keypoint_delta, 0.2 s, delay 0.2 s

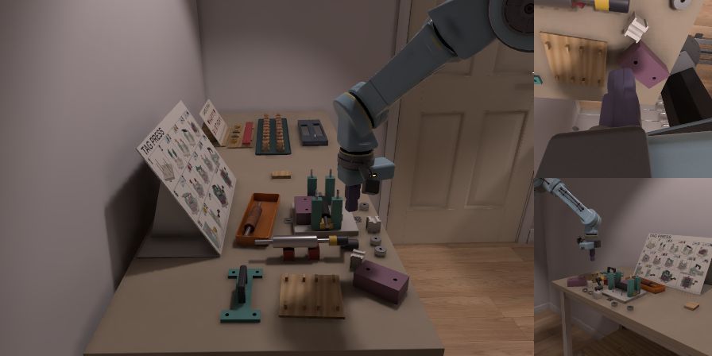R 161 380 708, -1 100 2, 95 0 31, 0. Base. Camera 529, -1 41 91, 100 3 0

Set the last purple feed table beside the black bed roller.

R515522457467500474530500524 B500500500
